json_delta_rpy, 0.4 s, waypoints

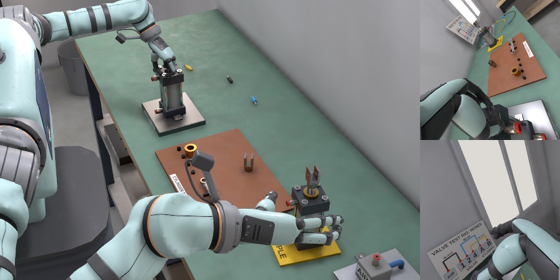R 410 -418 491, 72 57 -39, 63 -77 4, 81, tips 13 -10 103, 18 89 104, 3 90 105. L 369 488 163, 0 0 -100, -64 77 0, 3, tips 19 -27 91, 15 -49 92, 6 -38 53. Base. Camera 161 -938 1066, 18 76 -62, 97 -25 -3

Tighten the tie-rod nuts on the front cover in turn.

{"right": {"position": {"x": 0.2, "y": 0.2, "z": 0.0}}, "left": {"position": {"x": 0.4, "y": 0.1, "z": -0.5}, "rotation": {"roll": 0.0, "pitch": 0.0, "yaw": -0.2}, "grip": 0.07, "thumb": {"thumb_x": 0.2, "thumb_y": 2.2, "thumb_z": 0.1}, "index": {"index_x": 0.0, "index_y": -2.0, "index_z": 0.0}, "middle": {"middle_x": 0.0, "middle_y": 0.0, "middle_z": -0.1}}}
